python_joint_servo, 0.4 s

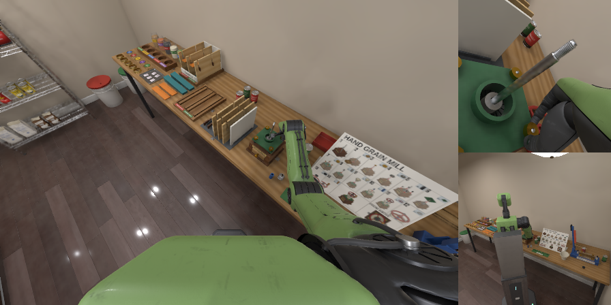R joints 29 11 66 -57 -6, 643 -296 130, 0 -23 -97, 100 -2 0, 8, tips 15 30 124, 16 62 125, 7 44 67, -10 40 59. Torso joints 922. Base. Head 0 58. Camera 119 0 803, 53 0 -85, 0 -100 0
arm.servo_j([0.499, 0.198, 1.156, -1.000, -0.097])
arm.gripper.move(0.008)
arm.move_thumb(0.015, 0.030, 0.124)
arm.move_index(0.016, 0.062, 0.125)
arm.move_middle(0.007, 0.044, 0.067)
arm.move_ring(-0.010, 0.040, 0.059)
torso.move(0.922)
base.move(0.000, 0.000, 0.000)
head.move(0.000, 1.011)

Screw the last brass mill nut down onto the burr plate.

arm.servo_j([0.513, 0.212, 1.135, -1.034, 0.208])
arm.gripper.move(0.000)
arm.move_thumb(0.019, 0.061, 0.110)
arm.move_index(0.021, 0.031, 0.110)
arm.move_middle(0.007, 0.044, 0.064)
arm.move_ring(-0.010, 0.042, 0.057)
